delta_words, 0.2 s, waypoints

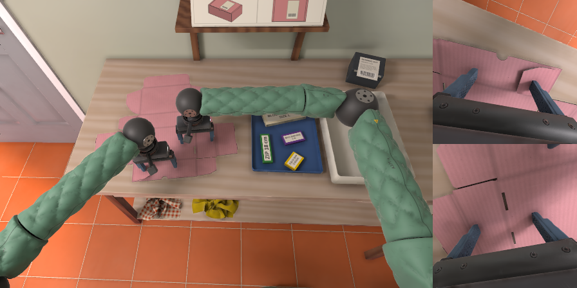R -102 841 532, 0 100 0, -100 0 -8, 100. L -228 832 418, 5 100 0, -100 5 -8, 100. Base. Camera 856, -3 86 52, 100 3 0

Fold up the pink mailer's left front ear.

R right 1 down 11 near 1 tipaway 0 open 1 L left 1 up 9 tipaway 0 close 1 B500500500
